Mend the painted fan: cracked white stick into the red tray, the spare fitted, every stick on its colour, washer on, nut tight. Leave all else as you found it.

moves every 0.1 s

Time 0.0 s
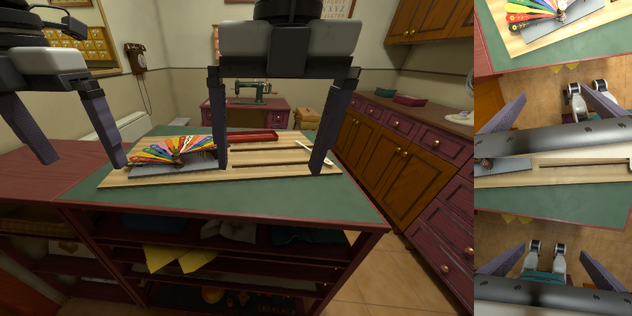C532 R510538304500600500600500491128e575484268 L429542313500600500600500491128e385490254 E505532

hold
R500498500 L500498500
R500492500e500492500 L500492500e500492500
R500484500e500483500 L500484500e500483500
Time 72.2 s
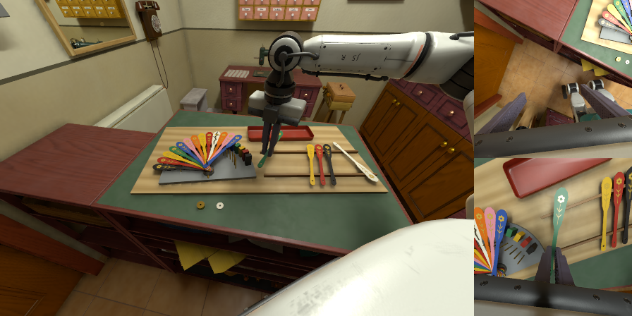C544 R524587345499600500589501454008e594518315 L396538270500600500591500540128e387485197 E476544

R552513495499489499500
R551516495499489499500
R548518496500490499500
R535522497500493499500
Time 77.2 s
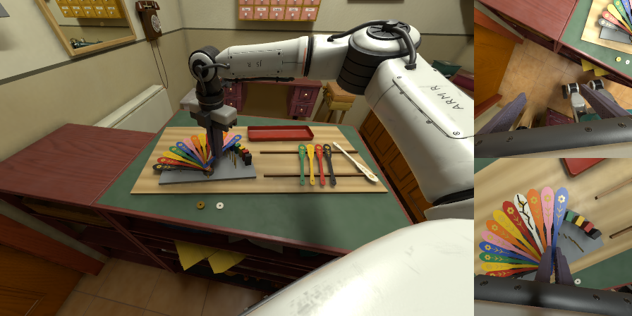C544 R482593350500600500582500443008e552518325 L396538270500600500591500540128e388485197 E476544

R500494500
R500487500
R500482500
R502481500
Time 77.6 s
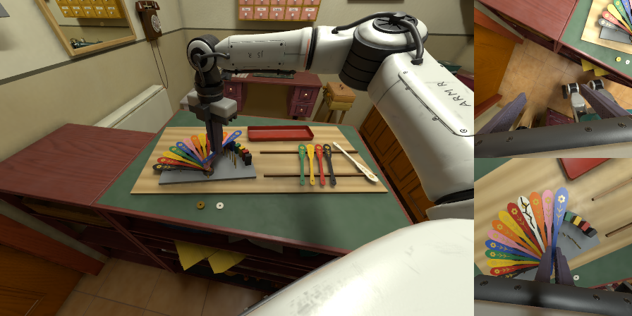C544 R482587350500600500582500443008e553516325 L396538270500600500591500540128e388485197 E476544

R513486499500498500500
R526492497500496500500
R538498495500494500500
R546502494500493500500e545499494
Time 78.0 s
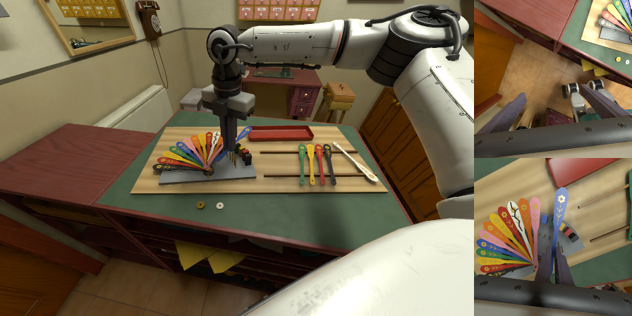C544 R495584348500600501586501449008e563514324 L396538270500600500591500540128e387485197 E476544

R549503494500493500500
R550504494499493499500
R550504494499492499500
R550505494499492499500
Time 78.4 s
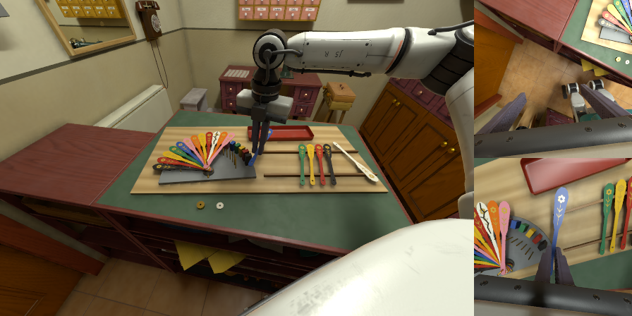C544 R517586346499600500591501459008e585516319 L396538270500600500591500540128e388485197 E476544

R550507494500492499500
R549511494500493499500e540512479
R546517494500493499500e536514478
R542522494499493499500e531517479
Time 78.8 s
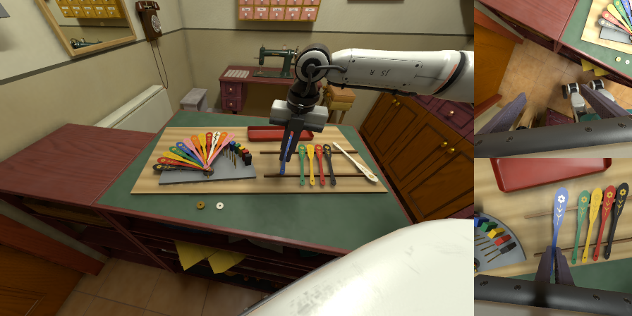C544 R538592343500600501595501470008e603523310 L396538270500600500591500540128e387485197 E476544

R529525496e521515485
R515524499500498500500e511511492
R506518500e504505497
R501510500500500500510
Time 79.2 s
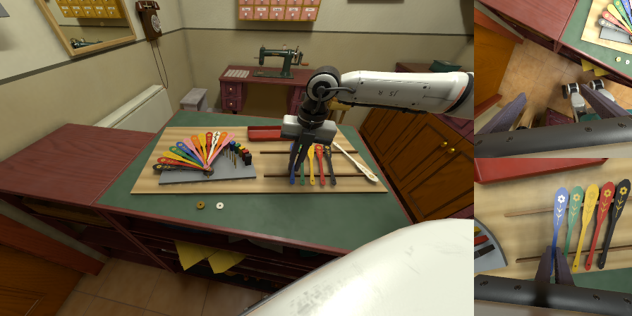C544 R544601342500600500596500473008e609528305 L396538270500600500591500540128e387485197 E476544

R500504500
hold
hold
R500500500
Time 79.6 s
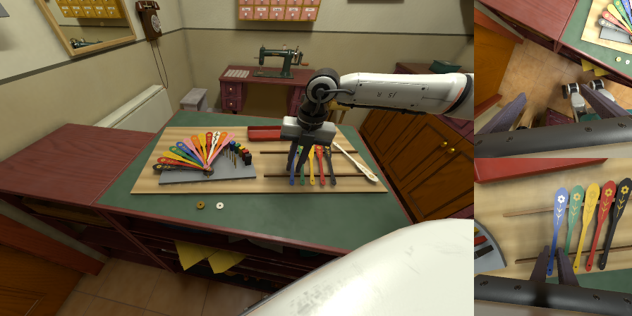C544 R544602342500600500596500473018e609528305 L396538270500600500591500540128e388485197 E476544

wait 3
R500496500
R498491500
R490483502
R481477503500501499500
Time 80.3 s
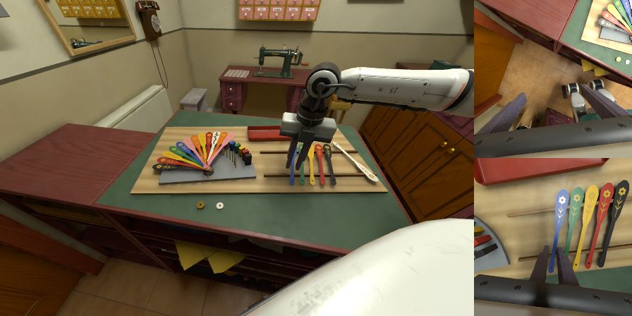C544 R542597343500600500596500473018e608526306 L396538270500600500591500540128e387485197 E476544

R469474504500502499500
R459475505500503500500
R453483506500504500500
R450492507500504500500e458485521
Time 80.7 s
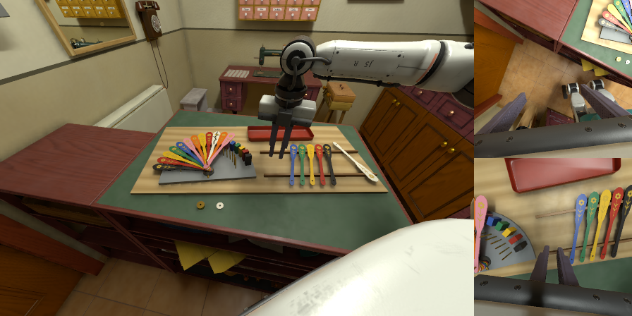C544 R526587345501600500595499468018e594519315 L396538270500600500591500540128e388485197 E476544

R448497507500503501500e455487519
R448499507500503501500
R448500507501504501500
R449501507501504501500
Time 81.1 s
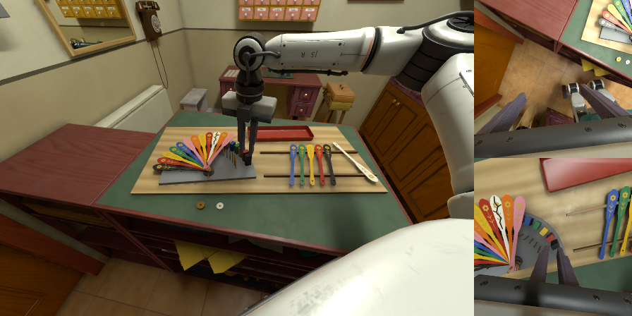C544 R503587348500600500593499463018e573516323 L396538270500600500591500540128e387485197 E476544

R449500507500504500500
R451501507500504500500
R463505505
R478509503501501501500
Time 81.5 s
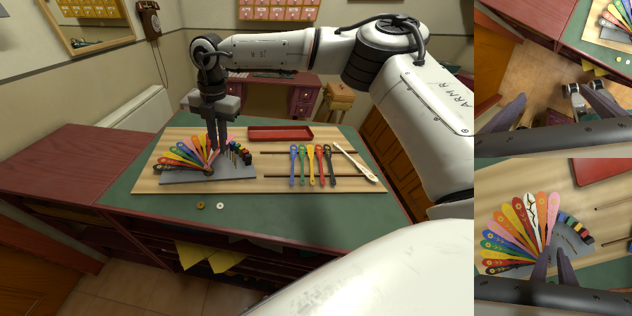C544 R483588350501600499591499459018e553517325 L396539270500600500591500540128e388485197 E476544

R491507502
R498502501
hold
hold
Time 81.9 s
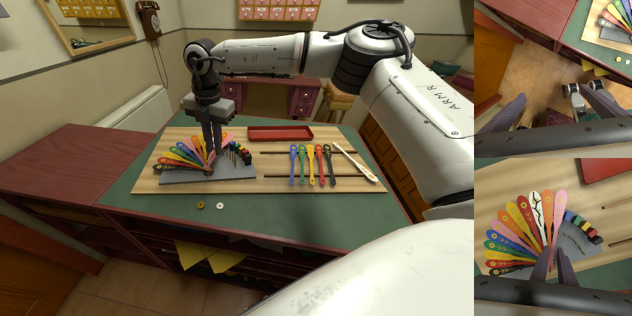C544 R480590351500600500591500458018e550518325 L396538270500600500591500540128e387485197 E476544

hold
hold
R500505500
R500510500
R500511500
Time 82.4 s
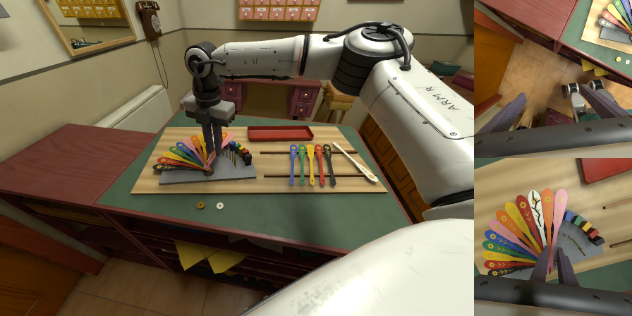C544 R480592351500600500591500458018e550519326 L396538270500600500591500540128e387486197 E476544

R500507500
R500503500
hold
R500500500500500500482
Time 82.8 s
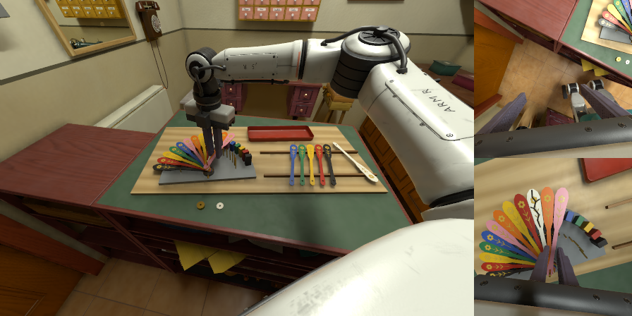C544 R480594351500600500591500458018e550520326 L396538270500600500591500540128e387486197 E476544

hold
hold
hold
hold
hold
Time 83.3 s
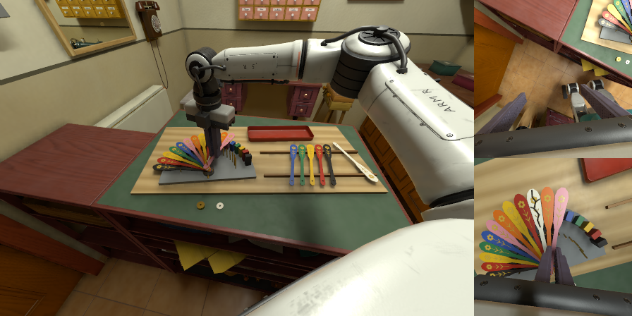C544 R480594351500600500591500458008e550520326 L396538270500600500591500540128e387486197 E476544

R500493500
R500486500e500490497
R500481500
R502480500
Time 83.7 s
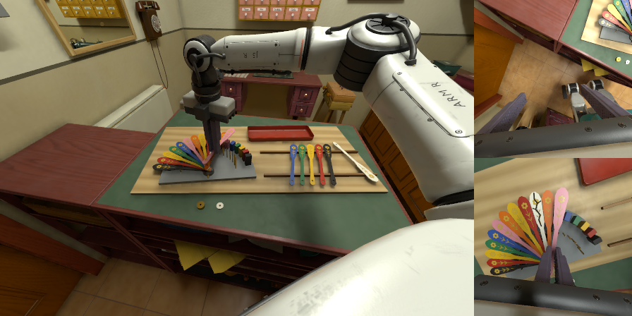C544 R480587351500600500591500458008e550516325 L396538270500600500591500540128e388485197 E476544

R511485498
R523491497500498500500
R535497495500497500500
R543502493500497500500
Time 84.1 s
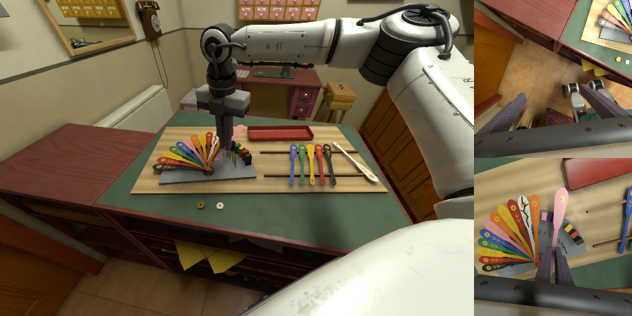C544 R492584349500600501592500461008e560514324 L396538270500600500591500540128e388485197 E476544

R546504493499496500500
R547504493499496499500
R547504493499496499500
R547504492500496499500e543504485
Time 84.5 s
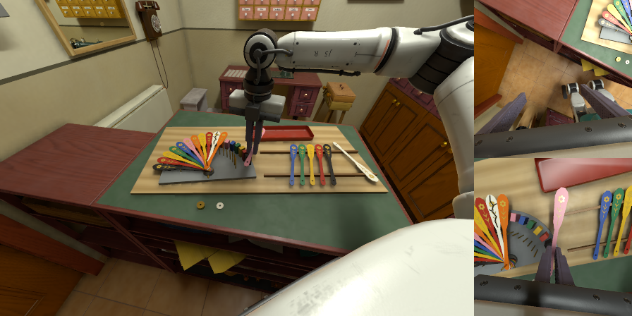C544 R513586346500600500594501467008e581516321 L396538270500600500591500540128e387485197 E476544

R547505492500496499500e542506483
R545508493499496500500e539510482
R541518494499497500500
R535526495500497499500
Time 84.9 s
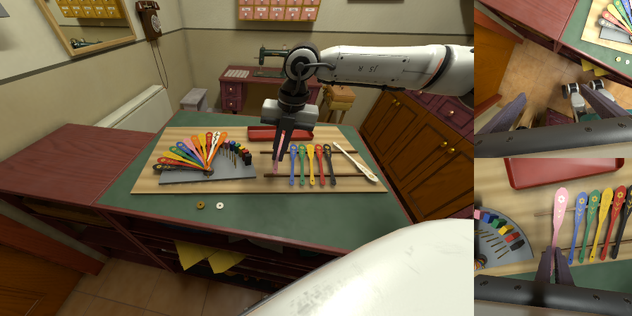C544 R532592343499600500596501472008e599521312 L396538270500600500591500540128e387485197 E476544

R523527496
R511524498
R504518499
R500511500500500500510
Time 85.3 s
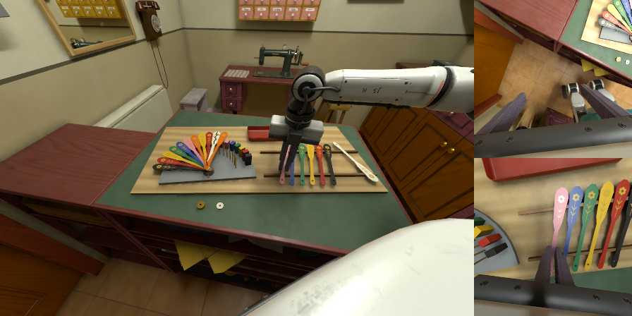C544 R536601342500600500596500473008e604526310 L396538270500600500591500540128e387485197 E476544

hold
hold
R500500501
hold
R500500500
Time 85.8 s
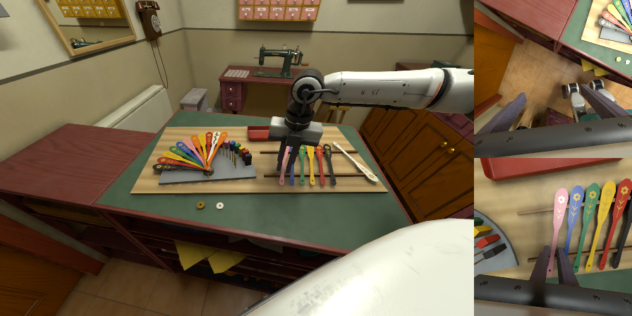C544 R536602342500600500596500473018e604526310 L396538270500600500591500540128e388485197 E476544

hold
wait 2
R500496500
R499491500
R495481501
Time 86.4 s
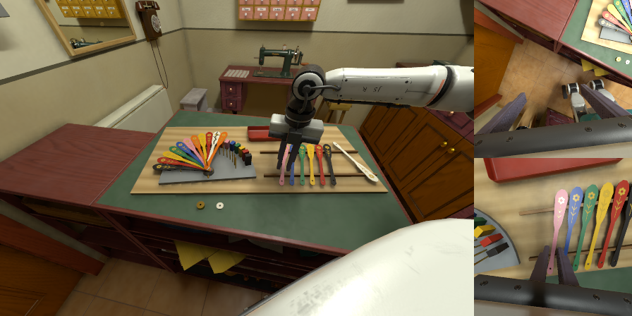C544 R536599342500600500596500473018e604526310 L396538270500600500591500540128e387485197 E476544

R489474502
R476472504
R464474506e469480516
R456484507
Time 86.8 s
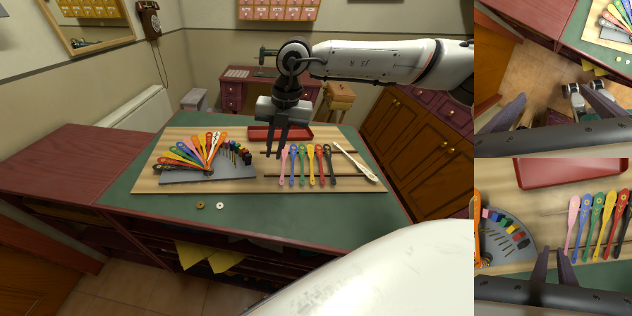C544 R524587344500600500596500473018e595519314 L396538270500600500591500540128e388485197 E476544

R452495508500499500500
R451500508
R451500508
R450500508
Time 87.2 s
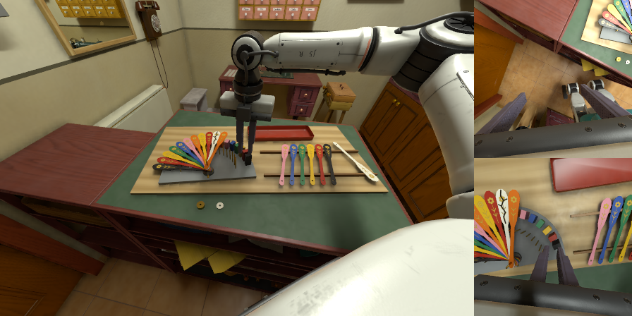C544 R502586348501600500597499474018e575516322 L396538270500600500591500540128e388485197 E476544

R450501508e452496508
R451501508
R454501508
R467506505
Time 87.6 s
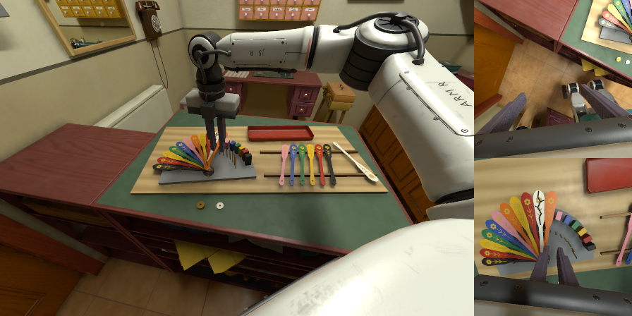C544 R481587351501600499597499474018e553516325 L396538270500600500591500540128e388485197 E476544

R481511504
R492508502
hold
hold
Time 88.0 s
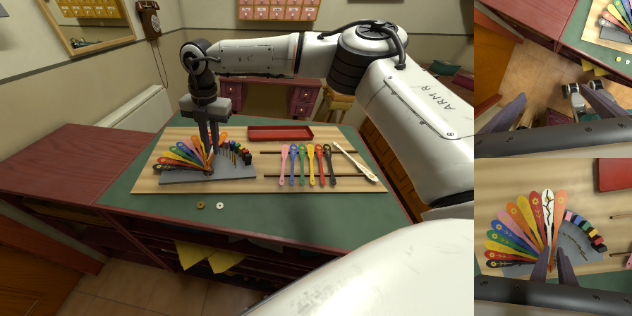C544 R478590351500600500597500474018e548518325 L396538270500600500591500540128e388485197 E476544

R501500501
hold
hold
R500506500
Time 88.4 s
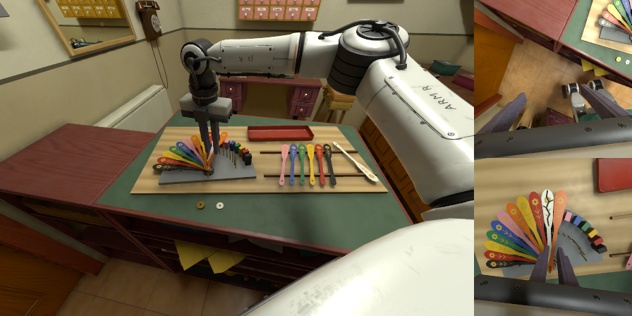C544 R478590352500600500597500474018e548518325 L396538270500600500591500540128e388485197 E476544

R500510500
R500510500
R500506500
R500503500
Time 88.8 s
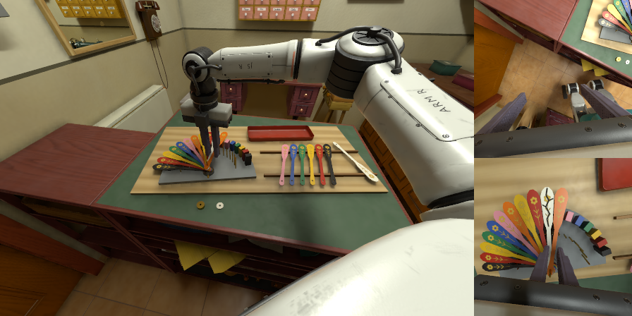C544 R478594352500600500597500474018e548520326 L396538270500600500591500540128e388485197 E476544

hold
hold
R500500500500499500482
hold
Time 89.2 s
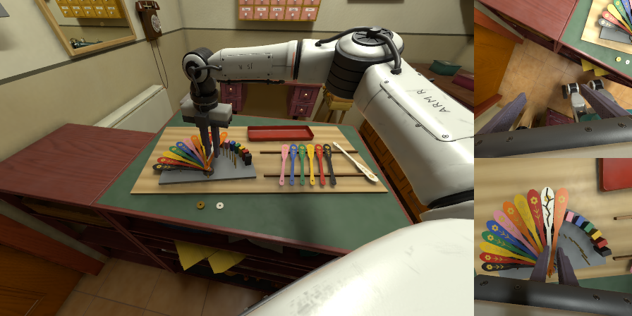C544 R478594352500600500597500475018e548520326 L396538270500600500591500540128e388485197 E476544

R500500500500500500500
hold
hold
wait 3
R500496500
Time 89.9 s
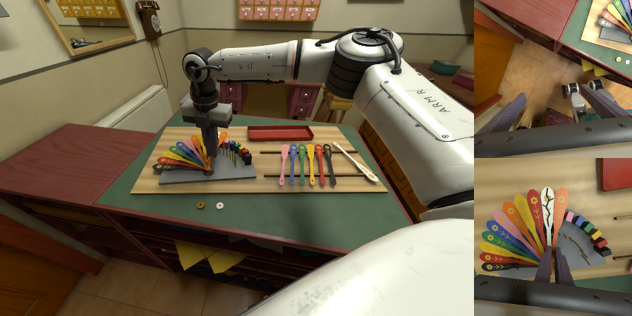C544 R478594352500600500597500474008e548520326 L396538270500600500591500540128e388485197 E476544

R500491500
R500487500
R500485500
R500485500
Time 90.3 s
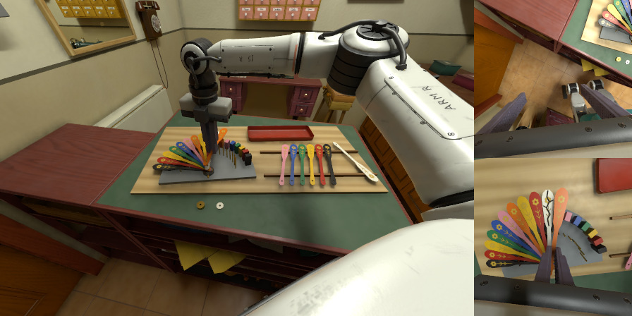C544 R478589352500600500597500474008e548518325 L396538270500600500591500540128e388485197 E476544

R503486499
R514489497
R528492495
R542498493
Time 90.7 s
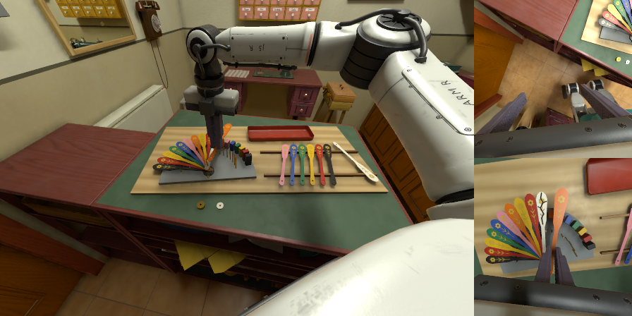C544 R484584351500600501597500474008e555515325 L396538270500600500591500540128e388485197 E476544

R550502491e550497495
R553504489499501499500e552499491
R553504489e552503488
R554505490e550508486
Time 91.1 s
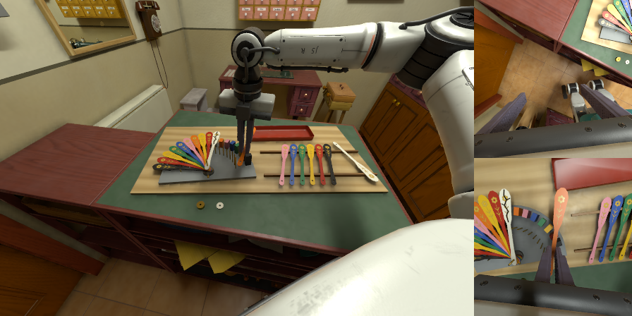C544 R507585346500600501596501474008e578515321 L396538270500600500591500540128e388485197 E476544

R552506490e548509483
R545514492e539512484
R535524494e531514486
R520531496
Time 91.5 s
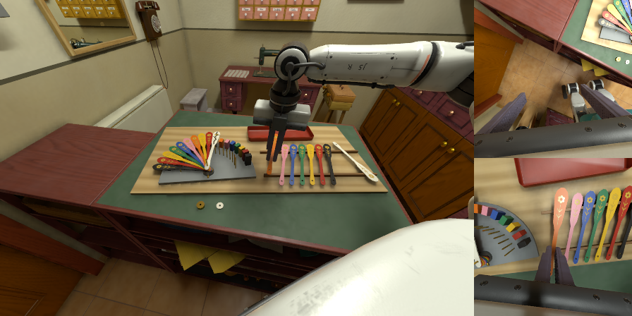C544 R527591343500600500596500474008e596521314 L396538270500600500591500540128e387485197 E476544

R506530499500500500500
R500522500
R500512500500500500510
R500504500
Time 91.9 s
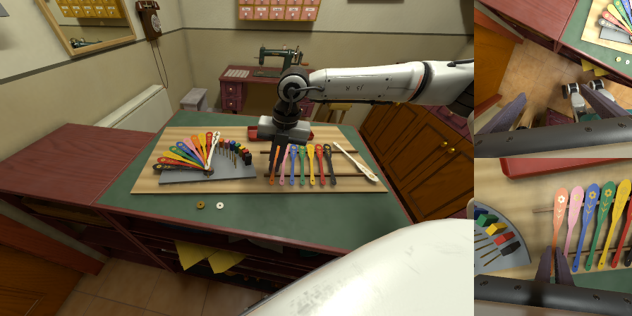C544 R528601342500600500596500474008e597524314 L396538270500600500591500540128e388485197 E476544

hold
R499500500
hold
R500500500
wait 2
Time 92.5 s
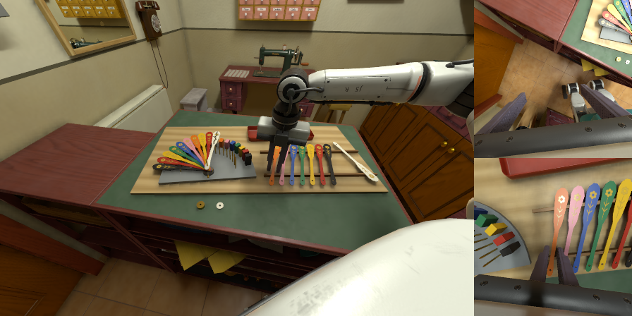C544 R528601342500600500596500474018e597524314 L396538270500600500591500540128e388485197 E476544

R500496500
R500491500
R500481500
R498472500
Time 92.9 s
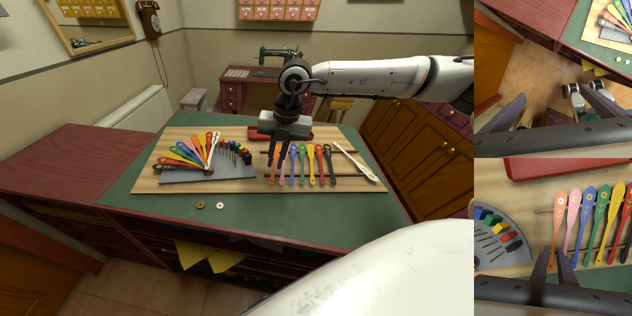C544 R528595342500600500596500474018e598523314 L396538270500600500591500540128e388485197 E476544

R487471502500499500500
R474475505500498500500e476483510
R461486508500496500500
R454495509500495500500
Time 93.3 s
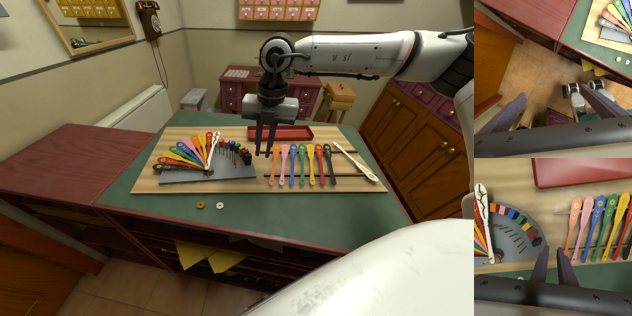C544 R515587345500600500598500478018e588517318 L396538270500600500591500540128e388485197 E476544

R451500509500495500500
R451501509500495500500
R451500509501495500500
R452500509501495501500
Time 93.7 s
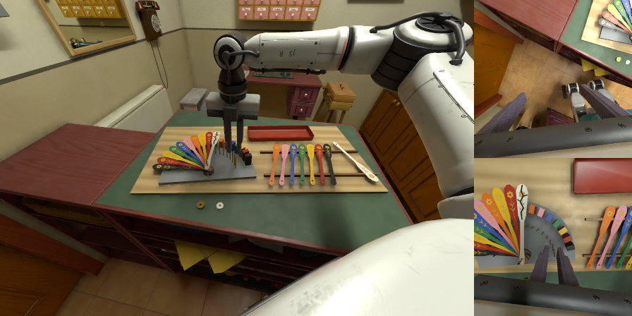C544 R493586349501600500599499486018e567516324 L396538270500600500591500540128e388485197 E476544

R452500510501495501500e453501504
R455502509500496501500e454501501
R468508506500497501500
R483513504
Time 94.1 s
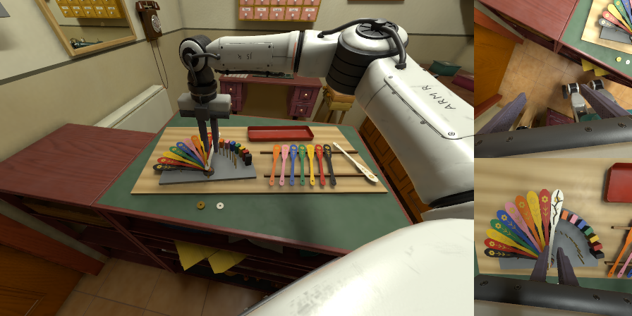C544 R477589352500600499600500491018e548518325 L396539270500600500591500540128e388485197 E476544

R494509503
R499503501501500500500
hold
hold
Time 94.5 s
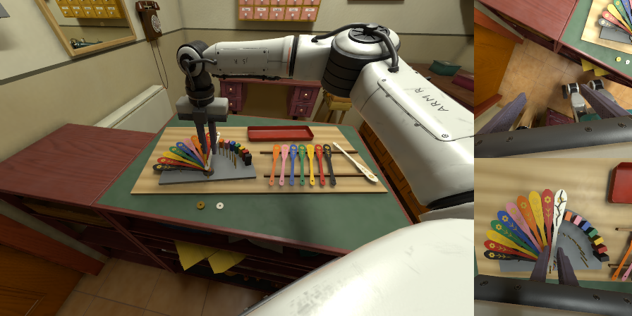C544 R476591352500600500600500491018e546519325 L396538270500600500591500540128e387485197 E476544

R500505501
R500510501
R500510500
R500507500
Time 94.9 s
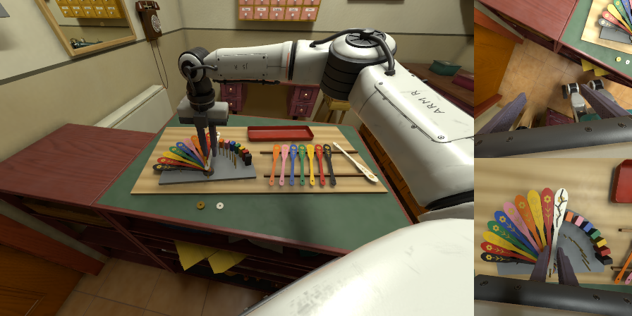C544 R476594352500600500600500491018e546520325 L396538270500600500591500540128e387486197 E476544

hold
hold
R500500500500500500482
hold
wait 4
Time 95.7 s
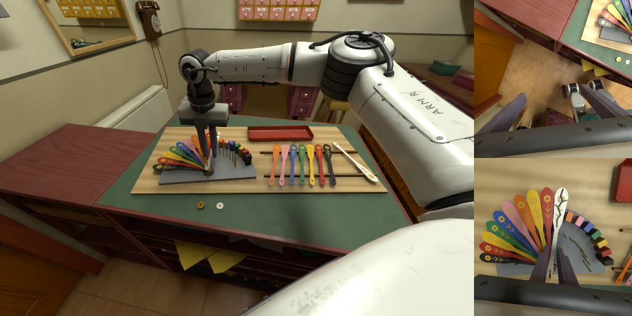C544 R476595352500600500600500491011e546521326 L396538270500600500591500540128e387485197 E476544

hold
hold
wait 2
R500495500
R500491499
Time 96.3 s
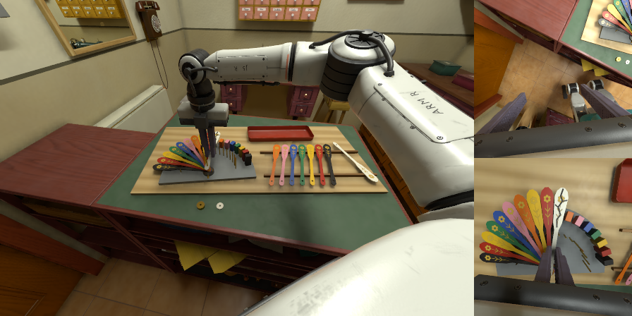C544 R476594352500600500600500491008e546520326 L396538270500600500591500540128e387485197 E476544

R500487500
R500484500
R500483500
R502485501500501500500
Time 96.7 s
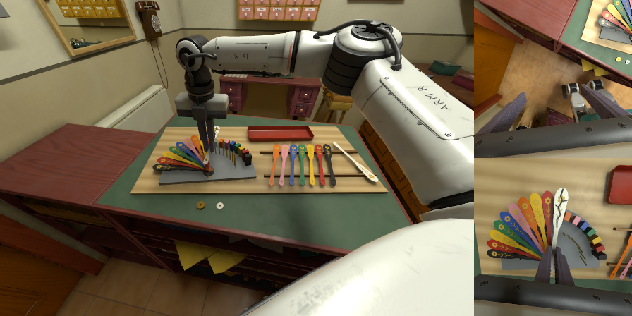C544 R476588352500600500600500491008e546518325 L396538270500600500591500540128e387485197 E476544

R511489508500508500500
R522492516500516500500
R533497524500524500500
R540502529500530500500
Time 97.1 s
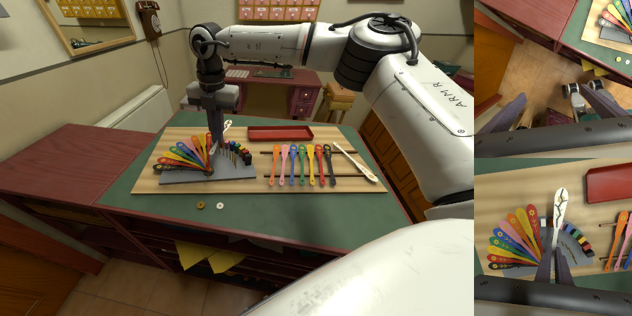C544 R485584359500600500595500469008e552516325 L396538270500600500591500540128e387486197 E476544

R542504531500532500500
R542504532500532500500e521500499
R543504531500532499500
R542503531500532499500
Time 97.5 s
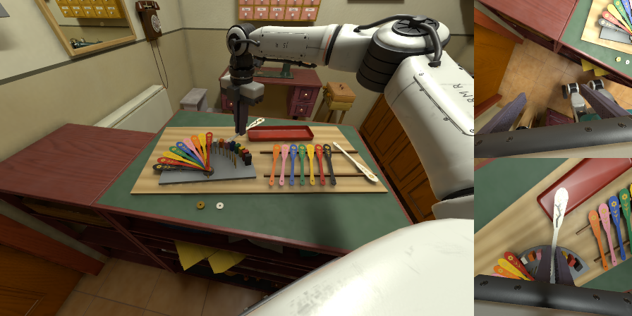C544 R504585372500600500569500427008e562517325 L396538270500600500591500540128e387486197 E476544

R542505531501532500500
R542508531501531500500
R540514530500530500500
R537519527500527499500
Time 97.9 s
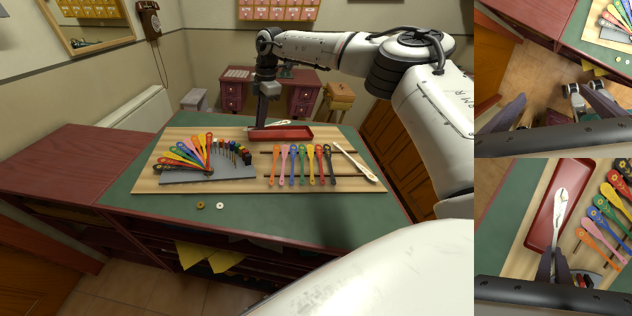C544 R522589386499600499527499404008e566521326 L396538270500600500591500540128e387485197 E476544

R529519521501521499500
R519514514501515499500
R510507507501508500500
R502502503
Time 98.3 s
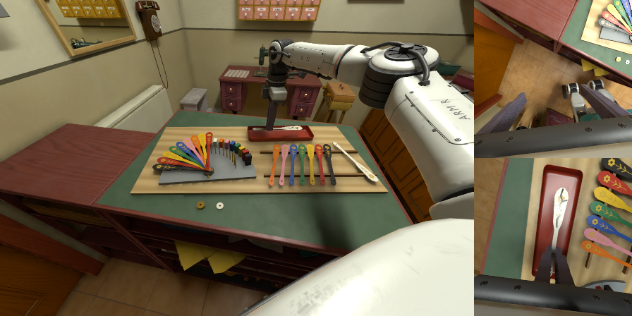C544 R531595392500600500503500400008e566525326 L396538270500600500591500540128e387485197 E476544

hold
hold
hold
hold
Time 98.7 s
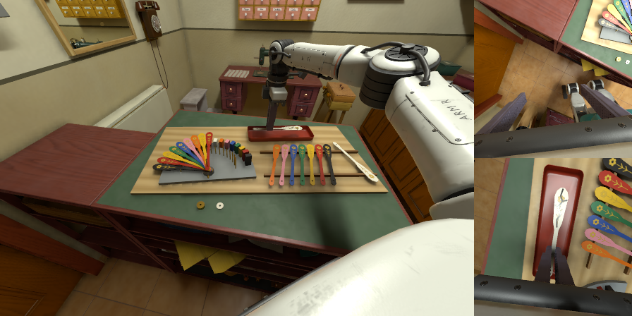C544 R531595393500600500503500400008e566525326 L396538270500600500591500540128e387485197 E476544

R501506500
R501513500
R501517500500501500500
R500516501
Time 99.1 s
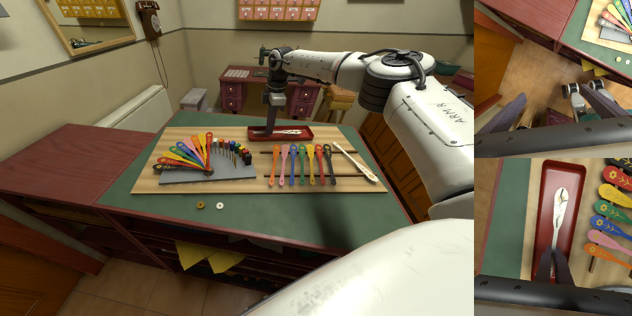C544 R532601393500600500502500400008e567527326 L396538270500600500591500540128e387485197 E476544

R500512500
R500506500500500500510
R500502500500500500509
R500501500
